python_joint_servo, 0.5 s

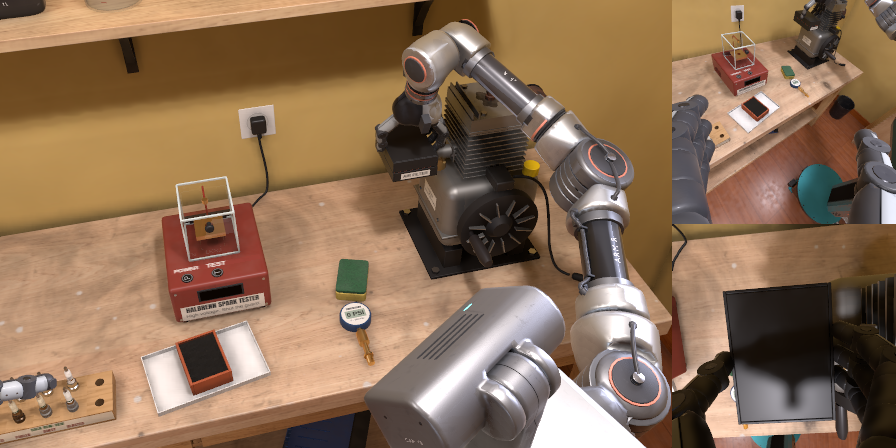R joints 103 45 -80 57 -102 95 -60, 713 -432 1185, 30 -10 -95, -34 -94 0, 87, tips 0 -55 145, 23 50 146, 0 50 146, -23 50 147. L joints 61 70 -11 92 -55 94 -112, 454 377 1364, 34 -81 -48, -87 -46 16, 126, tips 0 76 145, 23 -74 147, 0 -74 147, -23 -74 147. Torso joints 714. Base. Camera -160 318 2012, 62 -41 -68, -56 -83 -1
right.servo_j([1.796, 0.793, -1.400, 0.996, -1.782, 1.657, -1.047])
right.gripper.move(0.087)
right.move_thumb(0.000, -0.055, 0.145)
right.move_index(0.023, 0.050, 0.146)
right.move_middle(0.000, 0.050, 0.146)
right.move_ring(-0.023, 0.050, 0.147)
left.servo_j([1.067, 1.214, -0.193, 1.613, -0.958, 1.648, -1.948])
left.gripper.move(0.126)
left.move_thumb(0.000, 0.076, 0.145)
left.move_index(0.023, -0.074, 0.147)
left.move_middle(0.000, -0.074, 0.147)
left.move_ring(-0.023, -0.074, 0.147)
torso.move(0.714)
base.move(0.000, 0.000, 0.000)

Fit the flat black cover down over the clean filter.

right.servo_j([1.793, 0.791, -1.401, 0.996, -1.783, 1.655, -1.047])
right.gripper.move(0.090)
right.move_thumb(0.000, -0.057, 0.145)
right.move_index(0.023, 0.052, 0.146)
right.move_middle(0.000, 0.052, 0.146)
right.move_ring(-0.023, 0.052, 0.147)
left.servo_j([1.069, 1.213, -0.194, 1.612, -0.959, 1.649, -1.948])
